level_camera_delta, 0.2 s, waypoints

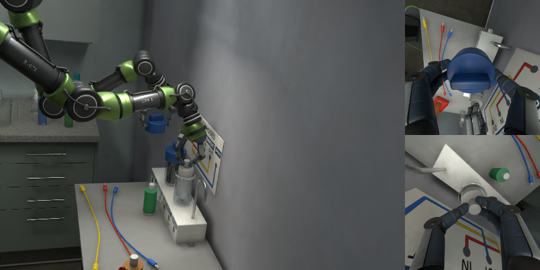R 37 642 1378, -5 100 4, -89 -7 45, 10, tips 0 -13 143, 12 13 145, -12 15 145. L -95 576 1550, 0 100 0, 89 0 46, 71, tips 0 43 145, 12 -45 146, -12 -46 146. Base. Camera 881, 5 36 93, 99 -13 0

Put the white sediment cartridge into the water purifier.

R497522500499500501490t500523489i500478489m500475488 L501500500500500500485t500466491i500528496m500528496 B500500500
